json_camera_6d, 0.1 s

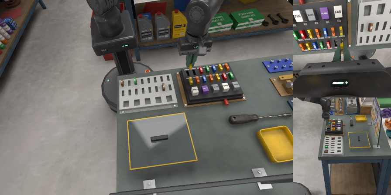R 178 -140 635, 8 51 86, -99 12 3, 8. Base. Camera 588, -9 -51 -86
{"arm": {"position": [0.178, -0.140, 0.635], "rotation": [0.090, 0.851, -0.518, -0.992, 0.121, 0.025], "gripper": 0.008}, "base": [0.000, 0.000, 0.000]}

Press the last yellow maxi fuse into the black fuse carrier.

{"arm": {"position": [0.204, -0.135, 0.647], "rotation": [0.090, 0.850, -0.519, -0.992, 0.124, 0.031], "gripper": 0.000}, "base": [0.000, 0.000, 0.000]}
